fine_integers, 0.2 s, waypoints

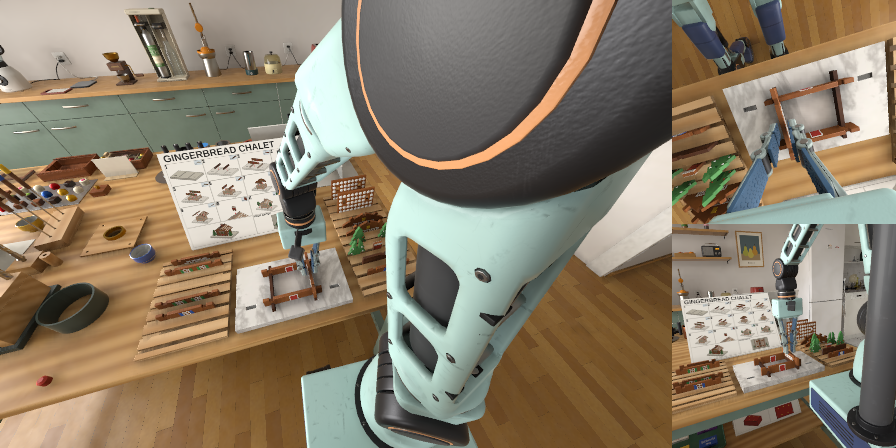R 338 118 882, 0 -1 -100, -5 100 -1, 17. Base. Camera -1 118 1387, 68 -15 -72, -21 -98 0
33812,11789,88228,808,-31377,115,1680,0,0,0

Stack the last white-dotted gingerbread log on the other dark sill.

34727,13907,90495,-532,-31388,110,1982,-9,16,0
